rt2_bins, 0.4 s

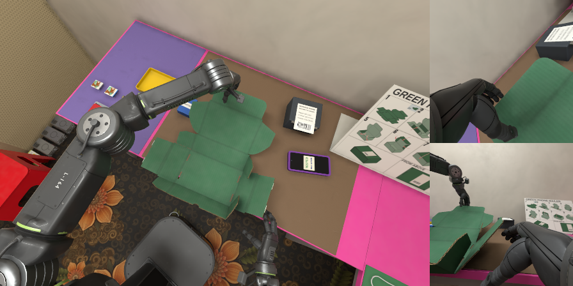R 450 -123 862, 35 68 -64, 91 -6 42, 81, tips 13 -10 103, 18 90 104, 3 89 105, -10 90 102, -24 88 86. L 730 216 956, -5 -1 -100, -99 -16 5, 57, tips 12 -4 104, 18 -74 106, 3 -74 105, -11 -75 102, -23 -76 91. Base. Camera 390 22 1556, 26 18 -95, 64 -77 2

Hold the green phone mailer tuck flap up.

0 128 132 124 128 128 128 0 128 128 128 128 128 128 128 128 128 128 128 128 128 128 128 122 128 117 128 128 128 73 128 128 128 128 128 128 128 128 128 128 128 128 128 128 128 128 128 128
